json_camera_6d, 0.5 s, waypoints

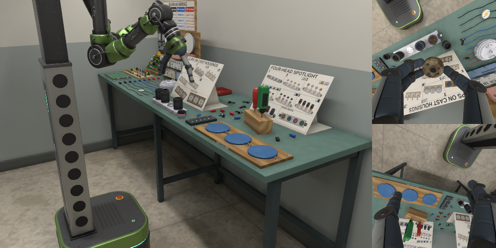R -39 -194 1273, -1 88 47, -82 -27 51, 126, tips 0 -75 146, 12 74 147, -12 74 147. L -147 -478 1990, 2 94 34, 1 -34 94, 35, tips 0 26 145, 12 -27 146, -12 -26 146. Base. Camera 1380, -2 -94 -34
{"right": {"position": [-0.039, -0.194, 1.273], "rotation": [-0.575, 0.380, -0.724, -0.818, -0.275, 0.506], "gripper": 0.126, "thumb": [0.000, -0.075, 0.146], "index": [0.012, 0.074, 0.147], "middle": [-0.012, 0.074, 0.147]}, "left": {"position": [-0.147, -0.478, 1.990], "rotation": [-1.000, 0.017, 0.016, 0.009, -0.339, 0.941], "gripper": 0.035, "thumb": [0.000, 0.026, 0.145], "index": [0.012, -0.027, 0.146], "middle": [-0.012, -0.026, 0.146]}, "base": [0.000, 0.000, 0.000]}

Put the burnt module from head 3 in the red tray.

{"right": {"position": [-0.036, -0.194, 1.274], "rotation": [-0.576, 0.378, -0.725, -0.818, -0.276, 0.505], "gripper": 0.126, "thumb": [0.000, -0.075, 0.146], "index": [0.012, 0.074, 0.147], "middle": [-0.012, 0.074, 0.147]}, "left": {"position": [-0.143, -0.477, 1.992], "rotation": [-1.000, 0.013, 0.014, 0.009, -0.338, 0.941], "gripper": 0.020, "thumb": [0.000, 0.017, 0.142], "index": [0.012, -0.019, 0.144], "middle": [-0.012, -0.019, 0.144]}, "base": [0.087, -0.018, 0.004]}
